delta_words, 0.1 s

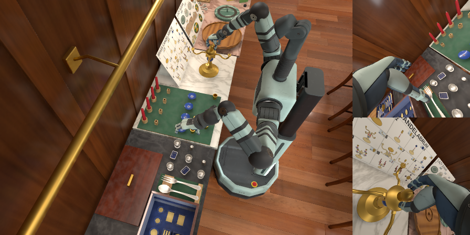R 218 1117 1332, 1 100 0, -72 1 69, 41, tips 13 12 105, 20 66 105, 5 66 105, -8 33 55. L 35 990 590, 0 100 0, 96 0 -27, 81, tips 13 10 103, 18 -89 104, 3 -89 105, -11 -90 102. Base. Camera 1344, -2 83 56, 100 2 0

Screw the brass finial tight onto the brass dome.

R away 1 ccw 27 close 1t500499500i500501500m500500500r500501499 L away 1 tipaway 0 B500500500
